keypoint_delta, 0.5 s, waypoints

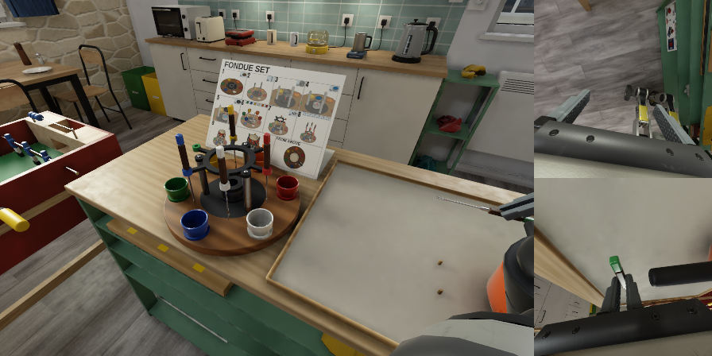R 534 393 394, -51 81 28, -42 5 -91, 11. L -436 225 -33, 0 100 0, 82 0 57, 110. Base. Head -34 37. Camera 456, 0 61 80, 100 0 0

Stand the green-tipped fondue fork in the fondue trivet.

R393436555476486498503497516 B500500500
